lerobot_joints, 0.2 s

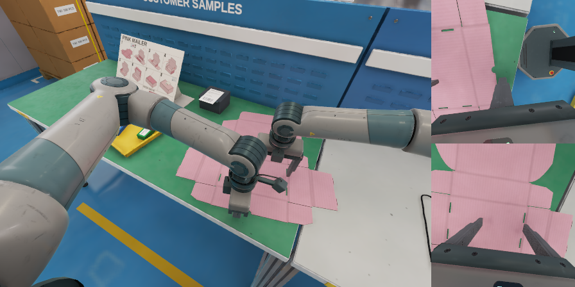R joints 86 23 -101 103 -107 78 -96, 609 -59 38, 18 0 -98, -1 -100 0, 116. L joints 82 20 -100 124 76 -84 19, 423 26 29, 0 0 -100, -100 -5 0, 0. Torso joints 683. Base. Head 14 45. Camera 135 20 611, 68 17 -71, 24 -97 0
{"right_j1.pos": 86.0, "right_j2.pos": 23.1, "right_j3.pos": -100.8, "right_j4.pos": 103.1, "right_j5.pos": -107.0, "right_j6.pos": 77.5, "right_j7.pos": -96.4, "right_grip.pos": 91, "left_j1.pos": 81.8, "left_j2.pos": 19.9, "left_j3.pos": -100.2, "left_j4.pos": 124.3, "left_j5.pos": 76.0, "left_j6.pos": -84.1, "left_j7.pos": 18.6, "left_grip.pos": 0, "t1.pos": 683.4, "forward.pos": 0.0, "left.pos": 0.0, "turn_left.pos": 0.0, "pan.pos": 14.1, "tilt.pos": 45.1}

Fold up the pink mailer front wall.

{"right_j1.pos": 84.6, "right_j2.pos": 22.8, "right_j3.pos": -101.5, "right_j4.pos": 102.0, "right_j5.pos": -108.4, "right_j6.pos": 76.6, "right_j7.pos": -96.3, "right_grip.pos": 91, "left_j1.pos": 81.3, "left_j2.pos": 19.9, "left_j3.pos": -100.5, "left_j4.pos": 123.8, "left_j5.pos": 75.4, "left_j6.pos": -83.8, "left_j7.pos": 18.3, "left_grip.pos": 0, "t1.pos": 683.3, "forward.pos": 0.0, "left.pos": 0.0, "turn_left.pos": 0.0, "pan.pos": 14.0, "tilt.pos": 45.1}
